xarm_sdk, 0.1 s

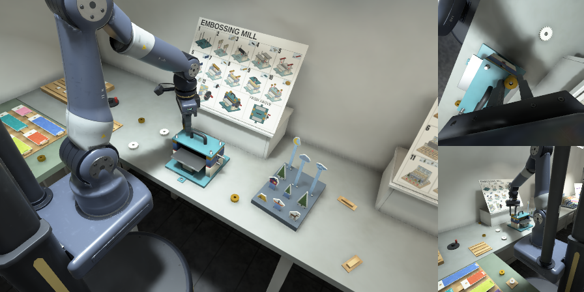R 394 -52 115, 0 1 -100, 63 78 1, 30. Base. Camera -202 -535 702, 65 38 -66, 54 -84 5
arm.set_servo_cartesian([393.8, -52.2, 114.8, 179.4, -0.3, 141.1])
arm.set_gripper_position(230)
base.move(0.0, 0.0, 0.0)

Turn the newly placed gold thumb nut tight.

arm.set_servo_cartesian([393.7, -52.3, 114.7, 179.4, -0.3, 141.0])
arm.set_gripper_position(116)
base.move(0.0, 0.2, 0.0)
